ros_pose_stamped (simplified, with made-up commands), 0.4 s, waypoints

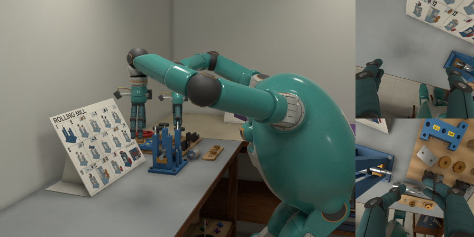R 442 -210 945, 0 -3 -100, 8 -100 3, 35, tips 0 -26 146, 12 25 146, -12 26 147. L 536 230 1029, 0 0 -100, 0 -100 0, 126, tips 0 75 145, 12 -74 147, -12 -74 147. Base. Camera 313 1592 1369, 7 -97 -22, -100 -7 -1
right_pose: {position: {x: 0.4421, y: -0.2102, z: 0.9449}, orientation: {x: 0.999, y: 0.042, z: -0.001, w: 0.017}}
right_gripper: {position: 0.0348}
right_thumb: {thumb_x: 0.0000, thumb_y: -0.0264, thumb_z: 0.1456}
right_index: {index_x: 0.0115, index_y: 0.0255, index_z: 0.1465}
right_middle: {middle_x: -0.0115, middle_y: 0.0255, middle_z: 0.1468}
left_pose: {position: {x: 0.5364, y: 0.2298, z: 1.0293}, orientation: {x: 1.000, y: 0.000, z: 0.000, w: 0.000}}
left_gripper: {position: 0.1261}
left_thumb: {thumb_x: 0.0000, thumb_y: 0.0751, thumb_z: 0.1454}
left_index: {index_x: 0.0115, index_y: -0.0740, index_z: 0.1466}
left_middle: {middle_x: -0.0115, middle_y: -0.0740, middle_z: 0.1466}
base: {forward: 0.0000, left: 0.0000, turn_left: 0.000}

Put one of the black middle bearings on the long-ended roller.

right_pose: {position: {x: 0.4307, y: -0.2643, z: 0.8784}, orientation: {x: 0.991, y: -0.134, z: -0.004, w: 0.022}}
right_gripper: {position: 0.0351}
right_thumb: {thumb_x: 0.0000, thumb_y: -0.0268, thumb_z: 0.1457}
right_index: {index_x: 0.0115, index_y: 0.0255, index_z: 0.1467}
right_middle: {middle_x: -0.0115, middle_y: 0.0252, middle_z: 0.1470}
left_pose: {position: {x: 0.5363, y: 0.2296, z: 1.0294}, orientation: {x: 1.000, y: 0.000, z: 0.000, w: 0.000}}
base: {forward: -0.0001, left: 0.0001, turn_left: 0.000}
